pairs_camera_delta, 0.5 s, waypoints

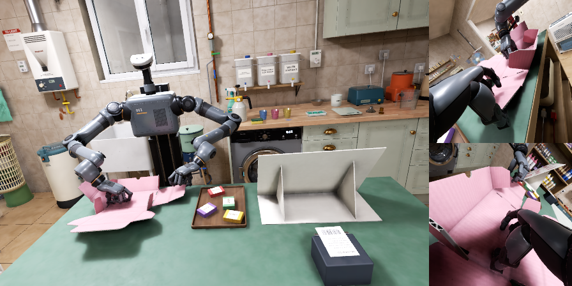R -444 286 1126, 10 94 34, 99 -8 -7, 27, tips 18 17 107, 27 76 108, 6 44 75, -13 40 67. L -167 213 1157, -22 97 14, 80 9 60, 27, tips 17 -17 108, 27 -76 109, 6 -44 75, -13 -40 67. Base. Camera 614, -10 -93 -35

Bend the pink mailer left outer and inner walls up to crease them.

R: position x=-1 y=+5 z=+2 rotation rx=+0.2 ry=-0.1 rz=+0.2 grip=+1 thumb thumb_x=-1 thumb_y=+0 thumb_z=+1 index index_x=+0 index_y=+0 index_z=+2 middle middle_x=+0 middle_y=+0 middle_z=+0 ring ring_x=+0 ring_y=+0 ring_z=-1 | L: position x=-11 y=-14 z=-12 rotation rx=+1.2 ry=+5.3 rz=+0.6 grip=-1 thumb thumb_x=+0 thumb_y=+0 thumb_z=+0 index index_x=+0 index_y=+0 index_z=+0 middle middle_x=+0 middle_y=+0 middle_z=-1 ring ring_x=+0 ring_y=+0 ring_z=-1 | base forward=+0 left=+0 turn_left=+0.0
